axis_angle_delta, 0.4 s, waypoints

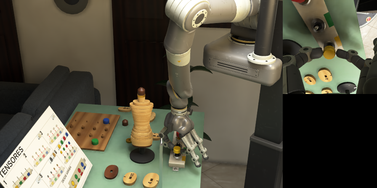R 204 228 57, 0 0 -100, -100 -3 0, 29, tips 0 -28 158, 30 110 169, 0 24 160, -30 110 168. Base. Camera -520 1336 981, 56 -69 -45, -78 -63 -1

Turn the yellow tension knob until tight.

position: 0.0 0.0 0.0; rotation: 0.00 0.00 -1.00 25.5; gripper: 0.9; thumb: 0.0 1.2 -0.4; index: 0.0 0.4 -0.2; middle: 0.0 -1.4 -0.6; ring: 0.0 0.3 -0.2
base: 0.0 0.0 0.0
